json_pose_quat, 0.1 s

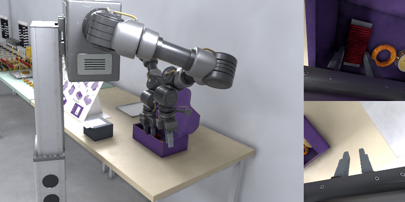R 357 -138 142, 18 4 -98, -6 -100 -5, 24. L 369 174 21, 6 2 -100, 34 -94 0, 45. Base. Camera -88 -1226 716, 29 90 -32, 95 -29 6
{"right": {"position": [0.357, -0.138, 0.142], "rotation": [0.024, -0.995, 0.030, -0.088], "gripper": 0.024}, "left": {"position": [0.369, 0.174, 0.021], "rotation": [0.005, -0.984, -0.175, -0.032], "gripper": 0.045}, "base": [0.000, 0.000, 0.000]}

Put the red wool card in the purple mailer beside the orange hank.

{"left": {"position": [0.370, 0.174, 0.021], "rotation": [0.004, -0.984, -0.175, -0.032], "gripper": 0.060}}
